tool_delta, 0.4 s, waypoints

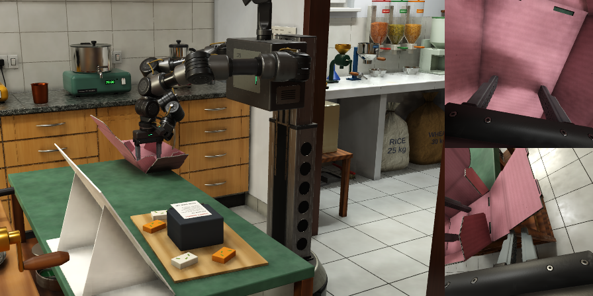R -299 609 2250, -44 68 -59, -46 39 80, 10. L -289 603 2076, 0 100 0, -87 0 -50, 74. Base. Camera 618, 0 26 97, 100 0 0

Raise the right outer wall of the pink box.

R514471488500494501501 L500500508500500500501 B500500500
